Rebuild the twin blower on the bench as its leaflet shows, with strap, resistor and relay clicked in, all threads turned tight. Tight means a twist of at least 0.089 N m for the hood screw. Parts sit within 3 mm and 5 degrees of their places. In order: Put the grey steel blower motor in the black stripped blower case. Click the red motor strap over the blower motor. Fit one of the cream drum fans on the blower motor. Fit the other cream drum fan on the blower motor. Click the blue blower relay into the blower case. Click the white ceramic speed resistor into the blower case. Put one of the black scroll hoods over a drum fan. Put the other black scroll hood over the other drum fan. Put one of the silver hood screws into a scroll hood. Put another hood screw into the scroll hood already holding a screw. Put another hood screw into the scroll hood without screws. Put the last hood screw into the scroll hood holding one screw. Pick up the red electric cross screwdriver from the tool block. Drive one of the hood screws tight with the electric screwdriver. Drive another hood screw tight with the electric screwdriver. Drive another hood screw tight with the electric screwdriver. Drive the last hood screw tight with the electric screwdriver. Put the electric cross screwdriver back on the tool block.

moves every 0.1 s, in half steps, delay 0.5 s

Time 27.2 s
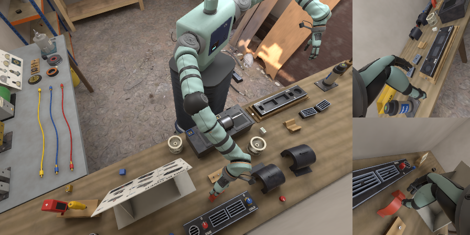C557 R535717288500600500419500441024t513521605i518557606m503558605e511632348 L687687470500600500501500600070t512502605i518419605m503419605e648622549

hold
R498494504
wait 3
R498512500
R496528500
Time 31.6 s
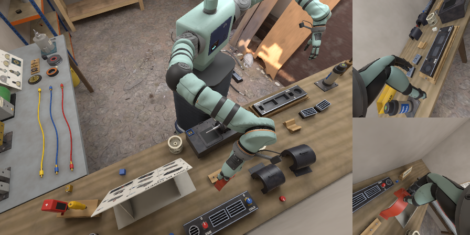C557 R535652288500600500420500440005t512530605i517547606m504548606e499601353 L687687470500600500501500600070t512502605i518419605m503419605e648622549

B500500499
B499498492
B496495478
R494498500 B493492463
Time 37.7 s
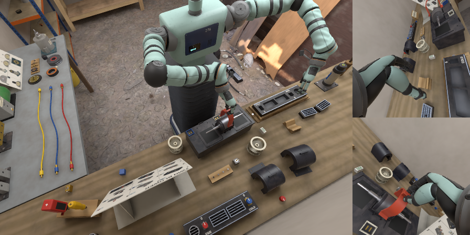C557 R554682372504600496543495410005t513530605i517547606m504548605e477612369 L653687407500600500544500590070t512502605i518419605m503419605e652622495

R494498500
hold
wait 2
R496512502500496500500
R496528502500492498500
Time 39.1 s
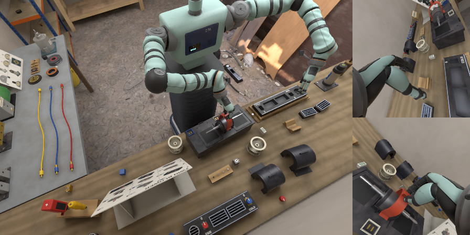C557 R554694372505600497546495412005t512530605i517547606m504548606e477622367 L653687406500600500544500590070t512502605i518419605m503419605e652622495

R496514500
hold
hold
hold
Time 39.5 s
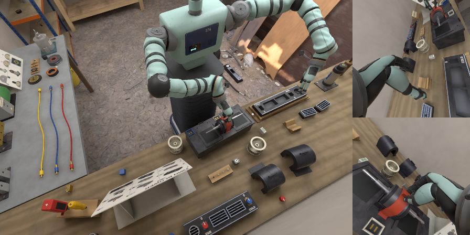C557 R554700372505600496547494412005t512530605i517547606m504548605e478626367 L653687407500600500544500590070t512502605i518419605m503419605e652622495

R494506498
R494500498
R496494500
R494490500
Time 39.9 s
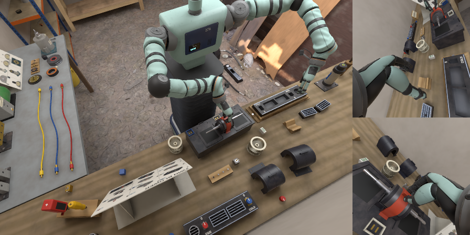C557 R554700372505600496547494412005t512530605i517547607m504548605e478627367 L653687407500600500544500590070t512502605i518419605m503419605e652622495

R494490500
hold
hold
hold
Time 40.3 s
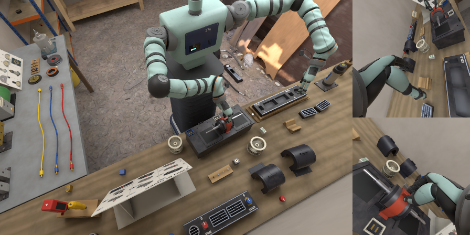C557 R554700372505600496547494412005t513530605i517547606m504548605e478627367 L654687407500600500544500590070t512502605i518419605m503419605e652622495

hold
Rt500509498i500493498m500497499
Rt500501500i500499500m500499500
Rt500499500i500501500m500501500
Rt500498499i499501499m500502499
Rt500498499i499502499m500502499
Rt500497500i500503500m500503500
Rt500493500i500510499m500507500
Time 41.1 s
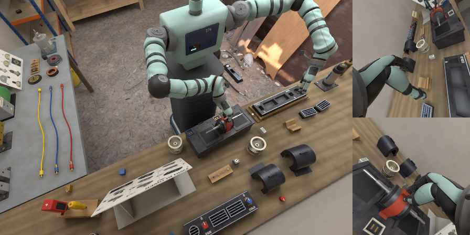C557 R554700372505600496547494412006t513530605i517548607m504548606e478627367 L654687407500600500544500590070t512502605i518419605m503419605e652622495

Rt500495500i500507499m500505500
Rt500497500i500504499
hold
Ri501499500
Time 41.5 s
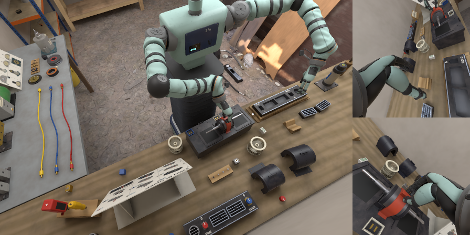C557 R553699372505600496547494412011t513527605i517550606m504551605e477626367 L653687407500600500544500590070t512502605i518419605m503419605e652622495

hold
Rt500501500
hold
hold
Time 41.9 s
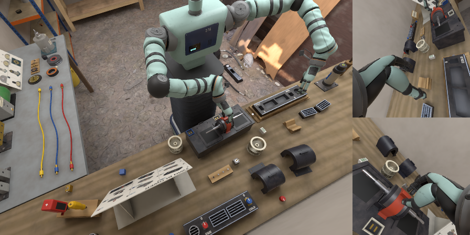C557 R554699372505600496547494412022t513522605i518556605m504556605e477626367 L653687407500600500544500590070t512502605i518419605m503419605e652622495

R498468500e500474502
R498440500e498452504
R496438504
R496448502
R498468502
R498488500
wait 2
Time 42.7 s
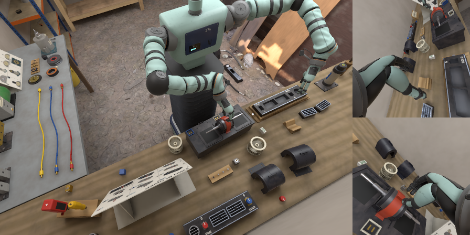C557 R554693372505600496547494412021t513523605i518556605m504556605e477621367 L653687406500600500544500590070t512502605i518419605m503419605e652622495

hold
Rt499494501i500509501m500503501
Rt499476500i500527498m500518500
Rt499459494i500539493m500533497
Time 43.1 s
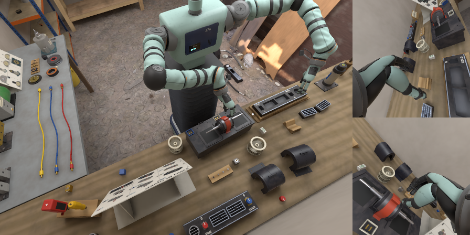C557 R554686372505600496547494412021t513523605i518556605m504556605e476616368 L653687407500600500544500590070t512502605i518419605m503419605e652622495

Rt499457487i500541485m500544488
Rt500467484i500529486m500537486
Ri500516490
Rt501493493m500510493
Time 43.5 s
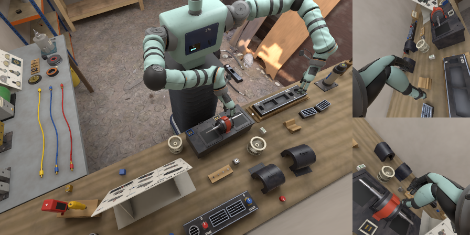C557 R554686372505600496547494412027t513520605i518561606m504558606e476616368 L653687407500600500544500590070t512502605i518419605m503419605e652622495

Rt501497497m500504497
R492500500t501502502i500498502m500497503
R474510496498502506500t500508507i500492507m500490508
R452522488494502516500t500511509i500488509m500488509
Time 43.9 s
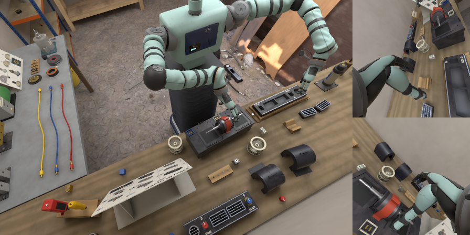C557 R554686372505600496547494412081t512471592i518608591m503607594e476616368 L653687407500600500544500590070t512502605i518419605m503419605e652622495

R432532484490502522500t500510507i500487509m500487509
R418540481488502526500i500494504m500495503
R414542479488502528500t500504502i500495503m500495503
R414542479488502528500t500504502i500497502
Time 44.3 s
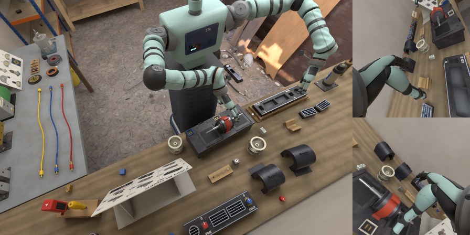C557 R551687371503600495547495412081t513472592i518607593m503606595e475616368 L653687407500600500544500590070t512502605i518419605m503419605e652622495

R414542479486502528500t500501501i500496502
R414544481488502528500t500505501i499491503m500495501e484512498
R416544479488502528500t500498499i500499500m500500499
R416544479486502528500t500501500i500502499m500501499
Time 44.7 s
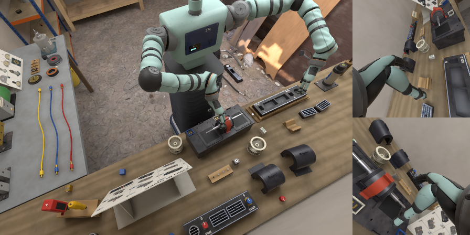C557 R537695368487598489546496412081t513481599i518596600m503596602e471617367 L653687407500600500544500590070t512502605i518419605m503419605e652622495

R414544479486502528500
R414544479488504528500m500501500
R416542479488504528500
R418540481488502526500e492526500
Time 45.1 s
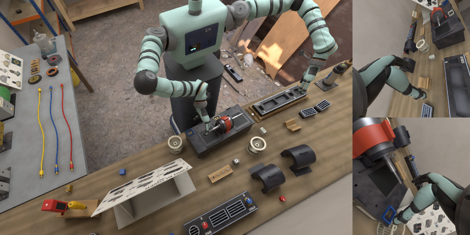C557 R515706362464591479546498411081t513486601i518589603m503591603e465621367 L653687407500600500544500590070t512502605i518419605m503419605e652622495

R434534484490500520500e494522500
R456522490494500514500e484526502
R476510496496502508500e486520502
hold
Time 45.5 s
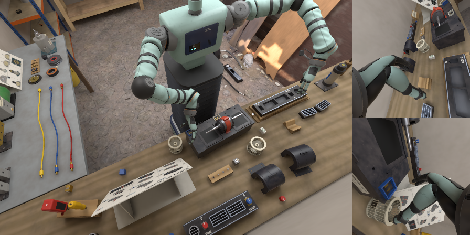C557 R496716357445579472544499410081t513485601i518593602m503594603e461628367 L653687407500600500544500590070t512502605i518419605m503419605e652622495

hold
hold
hold
hold
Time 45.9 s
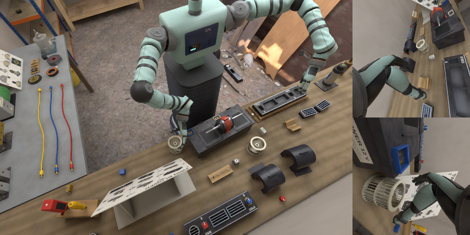C557 R486721354437571469544500410081t513486601i518593602m503594603e459633367 L653687407500600500544500590070t512502605i518419605m503419605e652622495

hold
hold
hold
R500498502
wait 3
R498514504
R498528506
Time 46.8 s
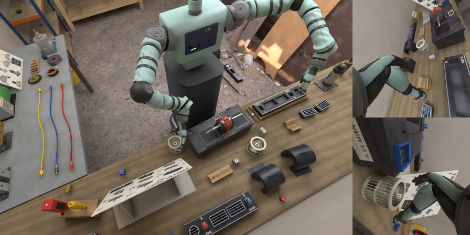C557 R486721354436571469544500410081t513486601i518593602m503594603e459633367 L653687407500600500544500590070t512502605i518419605m503419605e652622495

R498532504
R498532502502498500500
R498530502
R498522502
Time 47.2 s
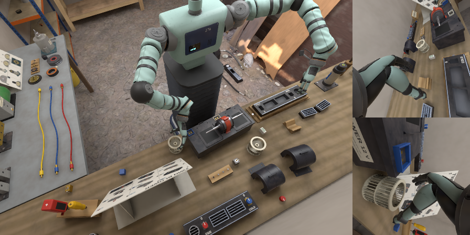C557 R486721354436571469544500410081t513486601i518593602m503594603e459633367 L653687407500600500544500590070t512502605i518419605m503419605e652622495

R498512502
hold
hold
hold
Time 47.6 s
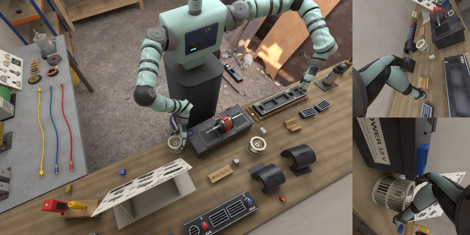C557 R486729355436571469544501410081t513486601i518593602m503594603e460639368 L653687407500600500544500590070t512502605i518419605m503419605e652622495

Rt500504502i500496502m500496502
hold
Ri500496502m500496502
Rt500503502i500497502m500496501
Rm500496500
Rt500503501i500498501m500494500
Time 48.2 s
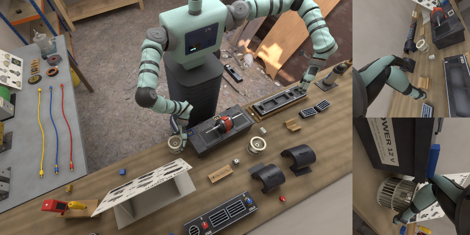C557 R486732355436571469544501410081t513486601i518593602m503594603e461642368 L653687407500600500544500590070t512502605i518419605m503419605e652622495

Rt500504501i500497501m500494500
Ri500494501m500494501
Ri500499500m500494500
Rt500508502i500499501m500498501
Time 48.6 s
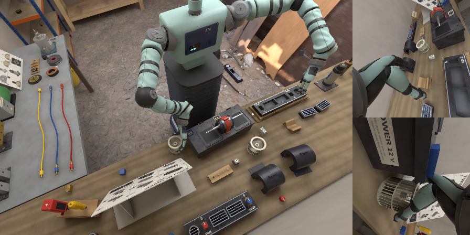C557 R486732355436571469544501410081t513489603i518589604m503589605e461642368 L653687407500600500544500590070t512502605i518419605m503419605e652622495

Rt500520503i500492502m500495500
Rt500530502i499483503m500491500
R498490500t500530501i499481503m500489500
R498476500
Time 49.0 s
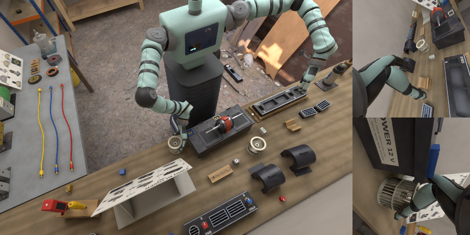C557 R486732355436571469544501410078t513492604i518584606m503583605e461642368 L653687407500600500544500590070t512502605i518419605m503419605e652622495

R498464500t501530501e496472496
R498462502e498474498
R498472502e498478498
Re500492500
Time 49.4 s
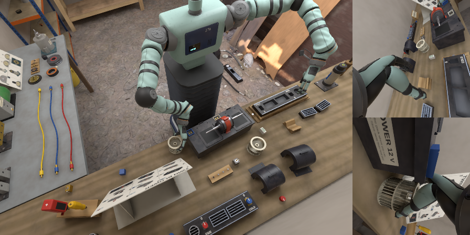C557 R486732355436571469544501410075t513496605i518584606m503582606e461641368 L653687407500600500544500590070t512502605i518419605m503419605e652622495

R498496502
hold
hold
R496474500506500484500
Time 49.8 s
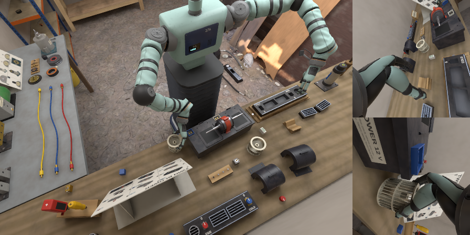C557 R486725355437571469544501410074t512495605i518583606m503581606e460636367 L653687407500600500544500590070t512502605i518419605m503419605e652622495

R494452498516500466500
R492436498522498454500
R490426500526498448500
R490424500528498444500e374422567
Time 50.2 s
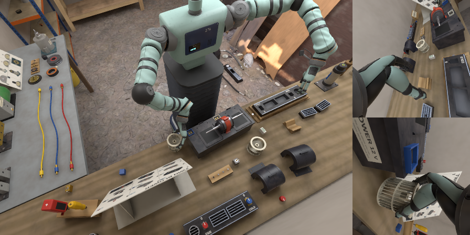C557 R486724355436571469544501410074t513495605i518583606m503581606e460636367 L653687407500600500544500590070t512502605i518419605m503419605e652622495

R494426498528498442500e387436579
R508440494528496442500e411460573
R524456492528496442500e440484552
R540474488528498442500e472502524
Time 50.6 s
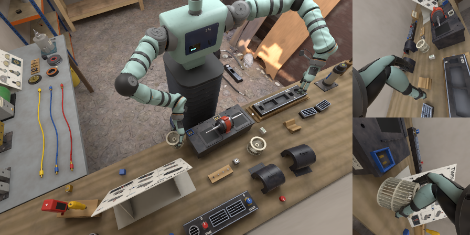C557 R486712355462591481545500411074t512495605i518583606m503581606e439620373 L653687407500600500544500590070t512502605i518419605m503419605e652622495

R554488484528498442500
R562496484528498442500
R562498486526498442500
R558502488526498444500
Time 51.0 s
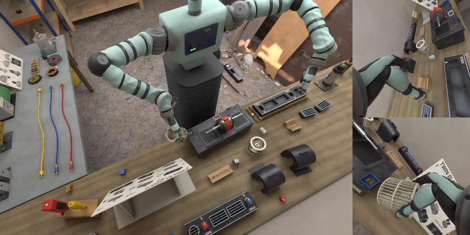C557 R489700354504600500546498411074t512495605i518583606m503581606e419611388 L653686407500600500544500590070t512502605i518419605m503419605e652622495

R552506490524498448500
R532520494516500466500t503530501i498484502m502491499
R512536498
R504534502500500494500
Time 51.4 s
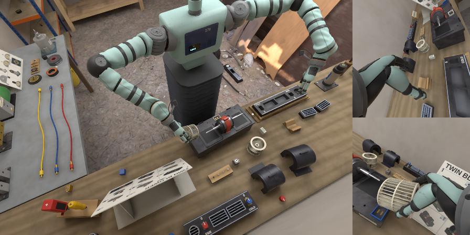C557 R502699351541590517546496412074t512495605i518583606m503581606e419615387 L653687406500600500544500590070t512502605i518419605m503419605e652622495

R502522504
R500516502
R500512502500502500500
R500506502
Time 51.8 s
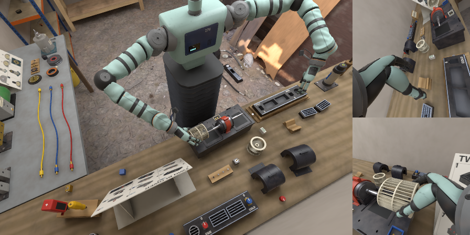C557 R512702350564571529546495412074t512495605i518583606m503581606e418632386 L653686406500600500544500590070t512502605i518419605m503419605e652622495

hold
hold
hold
hold
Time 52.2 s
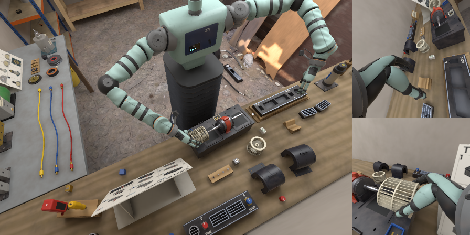C557 R513708350565570529546494412074t513495605i518583606m503581606e418640387 L653687406500600500544500590070t512502605i518419605m503419605e652622495

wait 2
R512504510
R522510516500498502500
R524506518
R522500516
R518498512
R514498510
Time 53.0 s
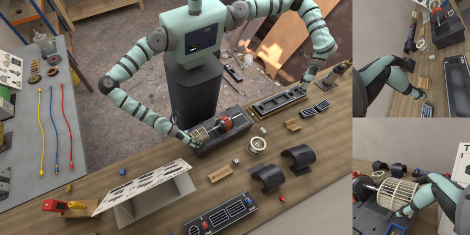C557 R513708350565570529546494411074t513495605i517583606m503581606e419642386 L653687406500600500544500590070t512502605i518419605m503419605e652622495

R516498512
R522496514
R530496518
R532496522
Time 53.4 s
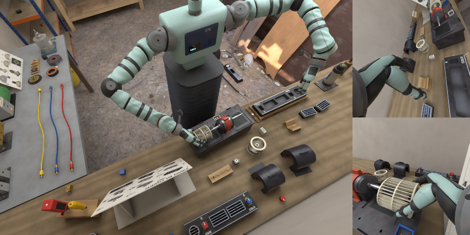C557 R518710353564571530547495412074t513495605i517583606m504581606e420644385 L653687406500600500544500590070t512502605i518419605m503419605e652622495

R526496518
R518498512
hold
R500496504
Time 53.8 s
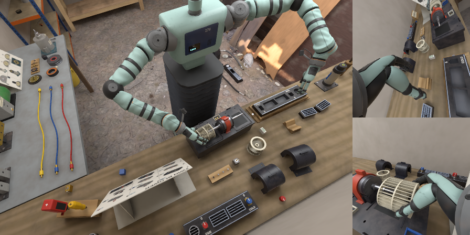C557 R523710355564571530547495412074t513495605i517583606m504581606e423647384 L653687407500600500544500590070t512502605i518419605m503419605e652622495

hold
hold
hold
Rt500515502i499492502m500496500
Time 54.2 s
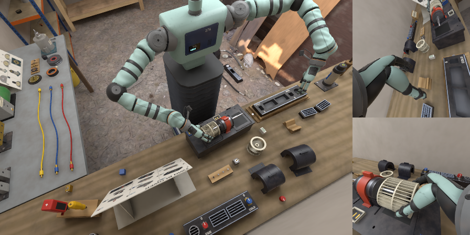C557 R528710358564571530547495412074t513495605i517583606m504581606e425649383 L653687406500600500544500590070t512502605i518419605m503419605e652622495

Rt500501500i500501500m500500501
Rt500499500m500501500
R498498502t500499500i500502500m500502500
Rt500499500i500502499
Rt500499500i500503499m500503500
Rt500493496i500511494m500511497
Rt500491495i500516491m500512496
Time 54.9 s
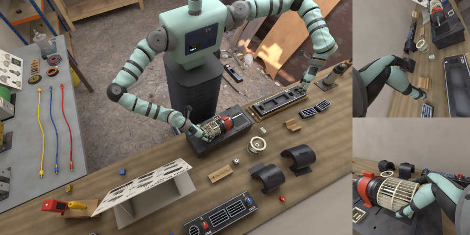C557 R528710358564571530547495412076t513494604i517583606m503581606e425649383 L653687406500600500544500590070t512502605i518419605m503419605e652622495

Rt500492495
Rt501496497i500504496
Rt502500500i500498501
Rt502501501i500496503
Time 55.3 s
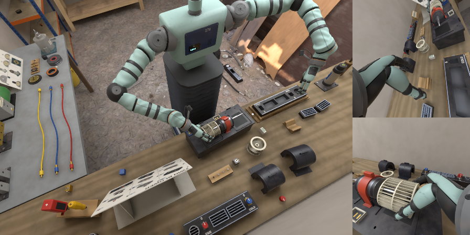C557 R528710358564571530547494412081t513490604i518585606m503584606e425649383 L653687407500600500544500590070t512502605i518419605m503419605e652622495

Rt499501501
Rt499501500
Rt498501500
hold
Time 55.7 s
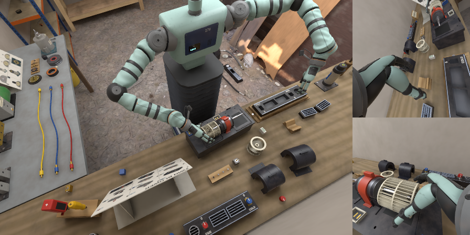C557 R528710358564571530547495412081t513481598i518599598m503595602e425649383 L653687407500600500544500590070t512502605i518419605m503419605e652622495

hold
hold
Lt500501500i500499500
Lt500508499i500491497m500495499
Lt500518494i500480491m500484495
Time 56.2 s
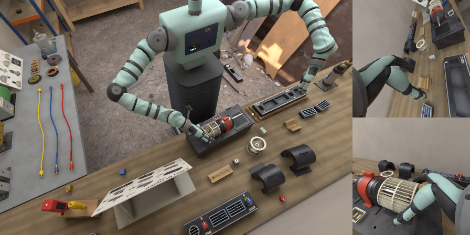C557 R528710358564571530547495412081t512484600i518595601m503596602e425649383 L653687407500600500544500590070t512502605i518419605m503419605e652622495

Lt499523489i500475487m500477491
Lt500521486i500480487m500478489
Lm500484491
Lm500491493
Lm500496497
hold
R494484500 L488502492500498500500t500495504i500505505m500507506
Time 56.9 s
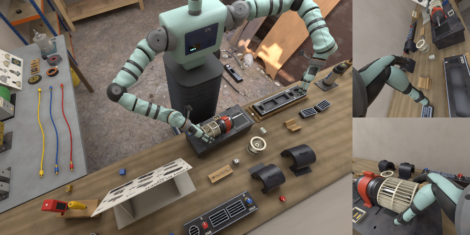C557 R528710358564571530547495412081t512484600i518595601m503596602e425649383 L653687407500600500544500590081t512522598i518397596m503401599e652622495

R486460496498500500500 L472512474500494500500t500490508i500511509m500513509
R470448486496502508500 L454524452500490500500t500489508i500511509m500513509
R452454474494506520500 L436532434500488500500t500492506i500512508m500511507
R438464464492510526500 L425538425500486500500t500495503i500506504m500505503
